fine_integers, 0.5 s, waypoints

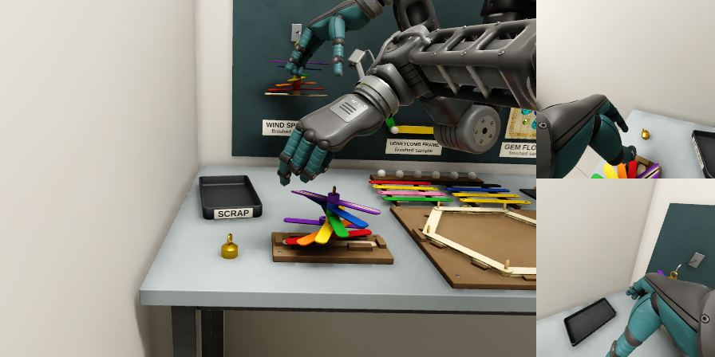R 465 -158 268, 29 26 -92, 67 -74 0, 96, tips 15 -12 123, 21 106 124, 4 106 125, -13 107 122. L 512 92 128, 34 -24 -91, -72 -69 -9, 15, tips 15 -26 124, 16 -68 124, 6 -44 73, -10 -40 65. Camera 571 639 300, -3 -95 -31, -100 2 3
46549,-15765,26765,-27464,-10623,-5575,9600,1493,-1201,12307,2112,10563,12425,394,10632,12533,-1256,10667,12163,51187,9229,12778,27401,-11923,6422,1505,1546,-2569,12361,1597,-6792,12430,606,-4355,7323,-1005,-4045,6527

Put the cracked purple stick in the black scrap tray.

46553,-15757,26776,-27472,-10624,-5578,9600,1492,-1201,12307,2112,10562,12425,393,10631,12533,-1256,10666,12164,43324,9084,13135,26313,-8357,9850,1944,1546,-2265,12430,1505,-7086,12504,600,-4361,7325,-1005,-4040,6585
